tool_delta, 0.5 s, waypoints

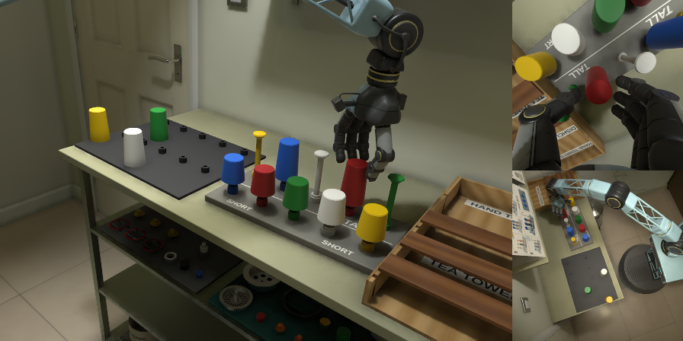R 254 384 850, -3 100 6, -30 -6 95, 58, tips 0 -42 176, 30 39 178, 0 40 178, -30 39 178. Camera 540, 3 44 90, 100 -6 0

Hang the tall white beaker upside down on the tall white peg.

R541538451500500500501t500500499i500500500m500501501r500500500
